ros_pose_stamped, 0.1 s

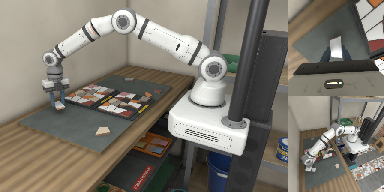R 717 241 64, 1 0 -100, -43 -90 -1, 36. Base. Camera -115 985 573, 41 -82 -40, -89 -46 4
pose: {position: {x: 0.7167, y: 0.2405, z: 0.0638}, orientation: {x: -0.975, y: 0.223, z: -0.004, w: 0.003}}
gripper: {position: 0.0360}
base: {forward: 0.0000, left: 0.0000, turn_left: 0.000}

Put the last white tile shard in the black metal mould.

pose: {position: {x: 0.6800, y: 0.1931, z: 0.0765}, orientation: {x: -0.997, y: 0.075, z: -0.002, w: 0.001}}
gripper: {position: 0.0282}
base: {forward: 0.0001, left: 0.0000, turn_left: 0.000}
